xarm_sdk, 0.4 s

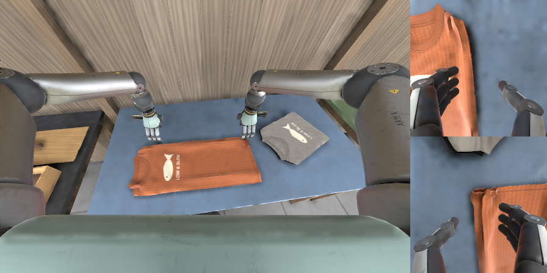R 597 -216 929, 0 -2 -100, -99 -12 0, 74, tips 0 -47 145, 23 45 147, 0 45 147, -23 45 147. L 579 262 931, 0 1 -100, 100 0 0, 74, tips 0 47 145, 23 -45 147, 0 -45 147, -23 -45 147. Base. Head 0 55. Camera 129 1 1540, 57 0 -82, 0 -100 0
right.set_servo_cartesian([597.2, -215.6, 929.3, -179.9, -1.0, -82.9])
right.set_gripper_position(502)
right.move_thumb(0.0, -47.0, 145.0)
right.move_index(23.0, 45.4, 146.7)
right.move_middle(0.0, 45.2, 146.7)
right.move_ring(-23.0, 45.5, 146.8)
left.set_servo_cartesian([579.3, 261.8, 931.4, 179.8, -0.5, 89.9])
left.set_gripper_position(500)
left.move_thumb(0.0, 46.7, 144.9)
left.move_index(23.0, -45.0, 146.7)
left.move_middle(0.0, -45.2, 146.7)
left.move_ring(-23.0, -45.2, 146.6)
base.move(0.0, 0.0, 0.0)
head.move(0.1, 55.1)

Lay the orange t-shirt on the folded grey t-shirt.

right.set_servo_cartesian([612.5, -169.1, 930.3, -180.1, -1.0, -78.2])
right.set_gripper_position(504)
right.move_thumb(0.0, -46.9, 145.0)
right.move_index(23.0, 45.8, 146.7)
right.move_middle(0.0, 45.6, 146.7)
right.move_ring(-23.0, 45.9, 146.8)
left.set_gripper_position(506)
left.move_thumb(0.0, 47.6, 144.8)
left.move_index(23.0, -45.9, 146.7)
left.move_middle(0.0, -45.6, 146.7)
base.move(0.0, 0.0, -4.1)
head.move(-0.1, 55.1)
